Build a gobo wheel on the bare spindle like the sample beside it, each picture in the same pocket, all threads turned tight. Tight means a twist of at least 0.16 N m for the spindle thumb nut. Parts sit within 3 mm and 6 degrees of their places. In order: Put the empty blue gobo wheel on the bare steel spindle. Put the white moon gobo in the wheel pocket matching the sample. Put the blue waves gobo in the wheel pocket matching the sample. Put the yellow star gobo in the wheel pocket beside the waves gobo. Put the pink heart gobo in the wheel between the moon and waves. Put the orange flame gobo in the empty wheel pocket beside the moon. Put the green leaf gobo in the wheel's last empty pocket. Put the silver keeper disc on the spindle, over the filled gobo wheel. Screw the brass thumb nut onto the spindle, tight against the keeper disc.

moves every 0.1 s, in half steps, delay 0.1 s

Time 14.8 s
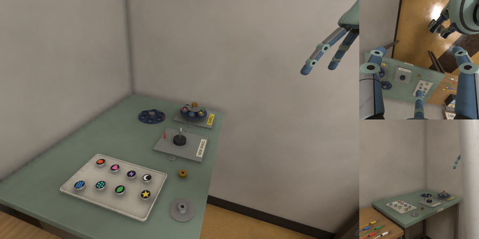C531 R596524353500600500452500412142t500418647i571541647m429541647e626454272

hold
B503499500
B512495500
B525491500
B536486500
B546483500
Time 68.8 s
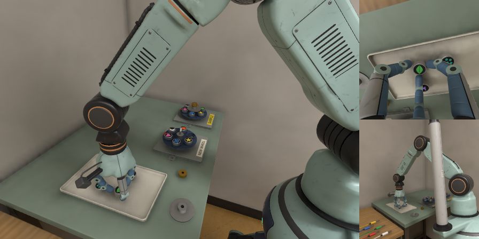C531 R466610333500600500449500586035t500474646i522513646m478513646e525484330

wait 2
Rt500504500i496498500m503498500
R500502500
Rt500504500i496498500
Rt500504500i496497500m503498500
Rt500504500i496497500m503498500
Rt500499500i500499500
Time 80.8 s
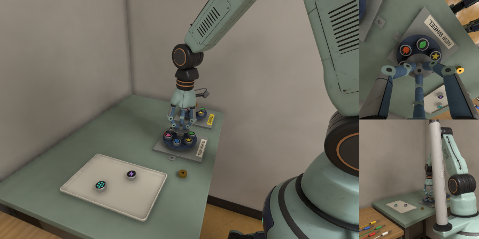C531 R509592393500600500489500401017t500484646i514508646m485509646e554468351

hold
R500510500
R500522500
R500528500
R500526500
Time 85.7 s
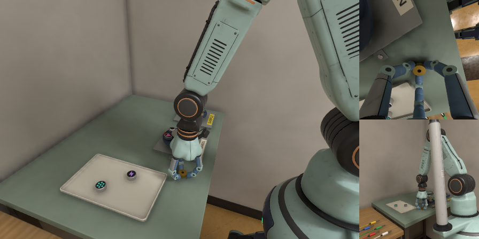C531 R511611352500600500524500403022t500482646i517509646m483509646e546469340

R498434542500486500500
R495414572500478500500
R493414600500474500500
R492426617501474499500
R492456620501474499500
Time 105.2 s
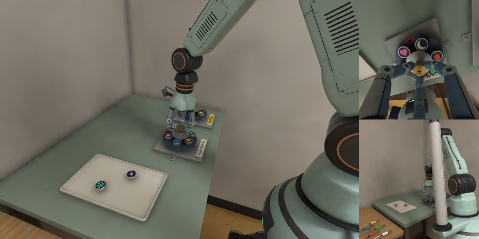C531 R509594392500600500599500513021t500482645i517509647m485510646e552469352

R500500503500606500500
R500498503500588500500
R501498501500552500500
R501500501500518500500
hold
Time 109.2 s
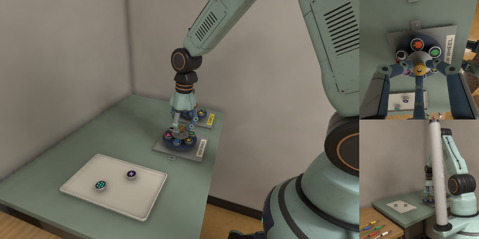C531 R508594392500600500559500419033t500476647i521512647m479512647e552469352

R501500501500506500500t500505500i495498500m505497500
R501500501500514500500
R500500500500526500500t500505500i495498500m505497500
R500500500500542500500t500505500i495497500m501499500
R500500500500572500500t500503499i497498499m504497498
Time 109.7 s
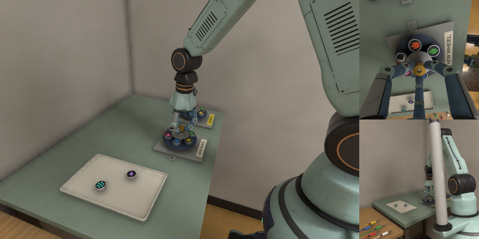C531 R508594393500600500542500409024t500481647i518510647m482511648e552469352

R500500500500602500500t500507497i491495496m510494495
R500500500500614500500t500510494i486493492m515491492
R500500500500618500500t500512494i484492491m516491492
R501500499500620500500m515491492
R501498499500618500500m514492492
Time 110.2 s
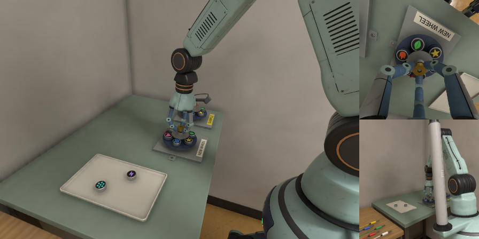C531 R508595393500600500443500418021t500482646i517509647m484509646e552469352

R500498500499618501500
R499498499499618501500
R499498499500618500500
R499498499500618500500
R499498499500620500500
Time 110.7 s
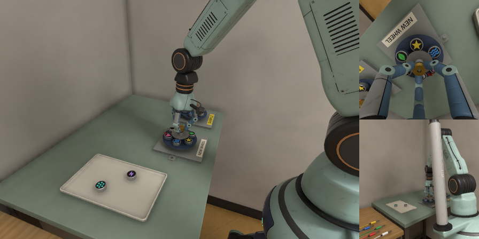C531 R509595393500600500401500514021t500482646i517509646m484508646e552469352

R499498499500618500500
R499498499500620500500
R499498499500620500500
R497498500501618501500
R497498500501618501500
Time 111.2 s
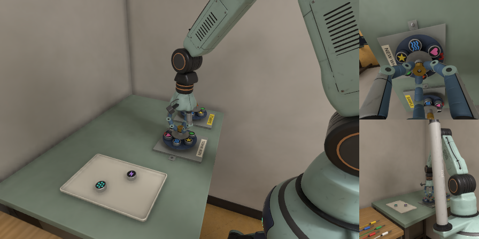C531 R509595393501600500469500595021t500482646i516509646m484509646e552469352

R497498500500618503500
R499498501499618501500i485492492m515493493
R499498501500618500500
R499498501500618500500
R499498501501620501500
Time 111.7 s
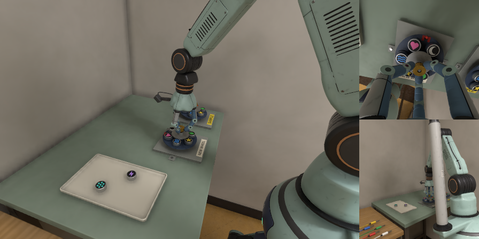C531 R509595392500600500570500571021t500482646i516509646m484509647e552469352

R499500501501618501500
R499498501500618500500
R499498501499616501500
R500500500500606500500
R500498500500588500500
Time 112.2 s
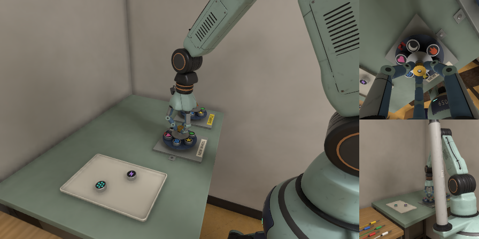C531 R508595392500600500596500472021t500482646i517509646m484509647e552469352

R500498500500552500500
Rt500509496i487493493m512494494
Rt500508496i489494494m510496495
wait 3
R501498501
hold
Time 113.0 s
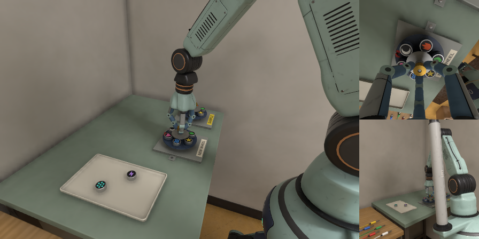C531 R508595392500600500587500452022t500482646i517510646m484510647e552469352

hold
R501498501500494500500t500506498i491495496m509496497
R501498501500488500500t500502499i497498499m503499499
R501498501500476500500t500499500i501500500m499501500
R500498500500458500500t500497500i503501500m498502500
R500498500500428500500t500496500i504502500m498503500
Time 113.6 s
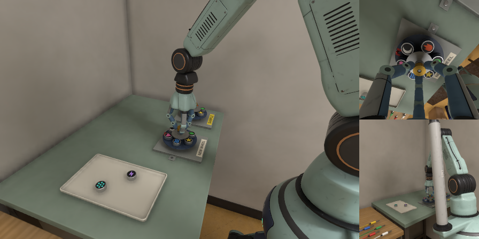C531 R508595393500600500595500469025t500480646i518511647m481510647e552469352

R501500499500400500500
R501500499500388500500i501501500m498501500
R500500500501386501500t500499500i501500500
R500500500501386501500t500499500
R500500500501384499500
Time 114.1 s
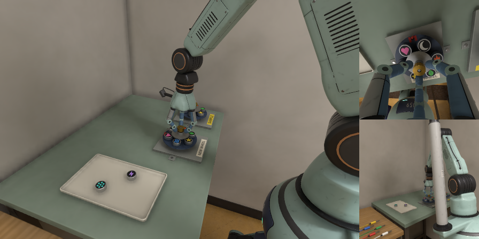C531 R509595392500600500577500564032t500477646i521512647m479512647e553469352

R500500500501384499500
R500500500500384500500
R500500500500386500500
R500500500500386500500
R500500500500384500500
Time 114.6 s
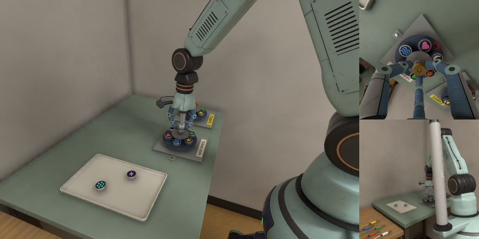C531 R509595392500600500480500598032t500476647i521512647m479512647e553469352

R500500500501384499500
R500500500501386499500
R500500500500384500500
R499500501500384500500
R500500500501386499500
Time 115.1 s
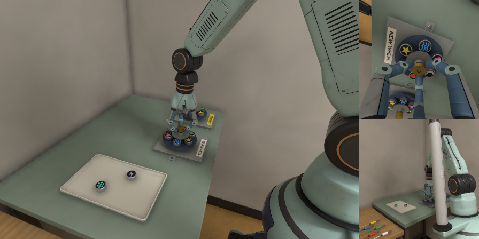C531 R509595393499600500404499529032t500476647i521512647m479512647e553469352

R500500500501384499500
R500500500500386500500
R500500500500384500500
R500500500501386499500
R500500500501398499500
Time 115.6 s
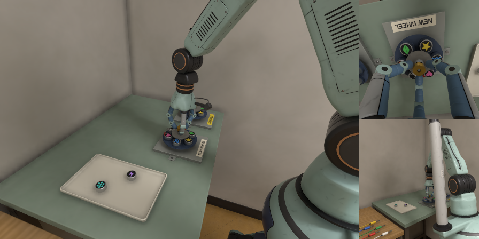C531 R509595392500600500429500429032t500476647i521512647m479512647e553469352

R500500500500414500500
R500500500500448500500
hold
hold
R500500500500500500500
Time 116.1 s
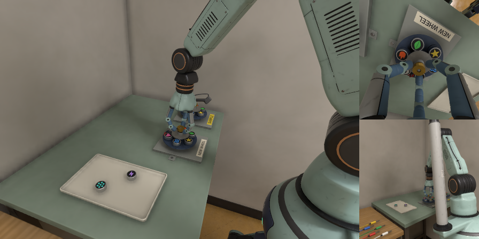C531 R509595392500600500464500407032t500476647i521512647m479512647e553469352

hold
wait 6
R500502500500506500500t500505500i495498500m505497499
R500502500500514500500
R500500500500524500500t500505500i495498500m505497500
R500500500500540500500t500499500i495497500m502499500
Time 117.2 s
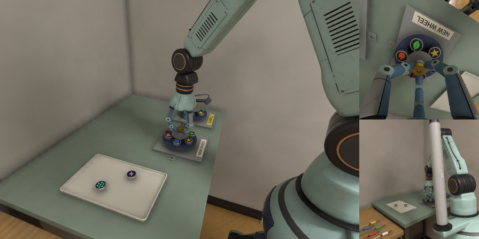C531 R509595393500600500455500411025t500480647i518510647m482510647e552469352

R500500500500570500500t500503498i496498498m504498498
R500500500500596500500t500510496i488493494m511493494
R500500500500606500500t500516493i481491489m518489489
R499500501499608501500t500518492i478490487m520486487
R499498501499608501500
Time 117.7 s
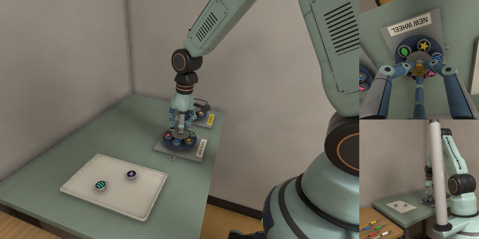C531 R509595392500600500403500475021t500482646i517507646m485510646e552469352

R499498501500610500500t500516492i478491487
R499498501500610500500
R499498501500610500500i478492487
R499498501499610501500
R499498501500610503500
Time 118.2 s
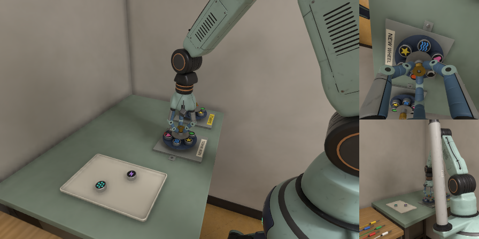C531 R509595392500600500428500569020t500482646i516507646m484510646e552469352

R500498500500612500500
R500498500500606500500
R500498500500592500500i478493488m519485487
R500498500500574500500
R500498500500566500500t500513494i481495490m516486490
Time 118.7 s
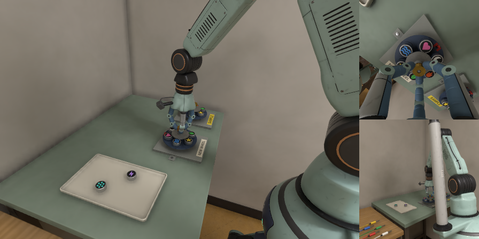C531 R508595392500600500509500600020t500482646i516508646m484510646e552469352

R501498501501566501500t500511495i484496492m513489492
R501498501501566501500
R500498500500564500500t500511495m514489491
R500498500500564500500t500512494i482495491m516487490
R501498499500566500500t500514493i479495489m517485488
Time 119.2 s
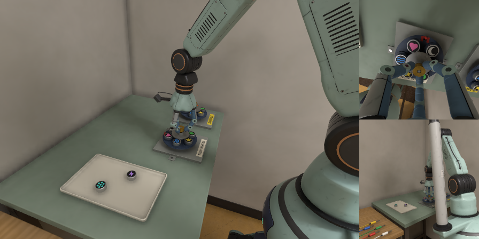C531 R508595393500600500565500576021t500482646i517507646m485511646e552469352

R501498499500566500500t500515493i476495488m518482487
R500498500500564500500i475497488m517481487
R500498500500548500500t500515493i474499487m516479487
R501498499500532500500i474500487m515478487
R500500500500498500500i473501487m514476487
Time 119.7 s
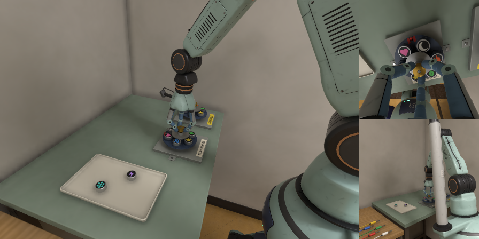C531 R508595393500600500593500538021t500482646i517505646m487514646e552469352

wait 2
Ri474501488m514476487
hold
Rt500513494i478497489m512479489
Rt500505498i491499497m507492497
R501498499t500499500i501500500m500501500
Rt500497500i502502500m498501500
R500498500t500495500i503503500m496502500
R500494500t500485500i511511500m486505500
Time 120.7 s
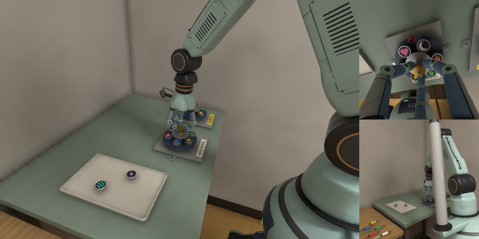C531 R508595393500600500590500543025t500480646i520506646m484515646e552469352

R500486500t500474500i523518499m475510500
R500468500t500477500i521515500
R500448500t500485500i514510500m485506500
R500432500
R500422500
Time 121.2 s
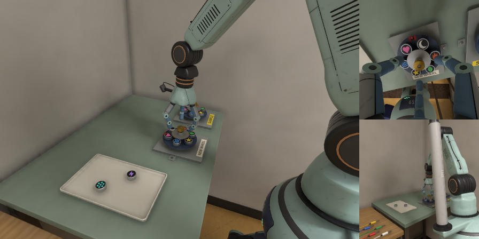C531 R508586393500600500590500543077t500453646i541523646m460524647e557465348

R500424500m499500500
R500432500
R499450501
R500468500
R500484500
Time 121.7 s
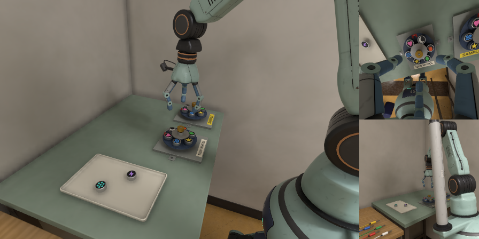C531 R508569393500600500590500543079t500452646i541524646m459524647e563461342

hold
hold
hold
hold
hold
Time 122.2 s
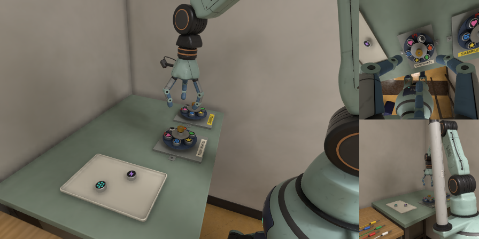C531 R508568393500600500590500543079t500452646i541524646m459524647e564461342

hold
hold
hold
hold
hold
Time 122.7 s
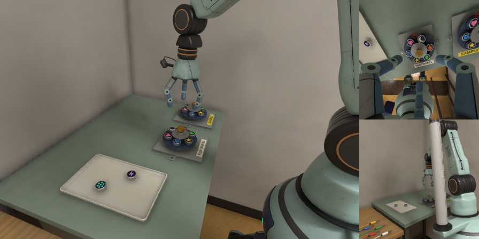C531 R508568393500600500590500543079t500452646i541524646m459524647e564461342

done
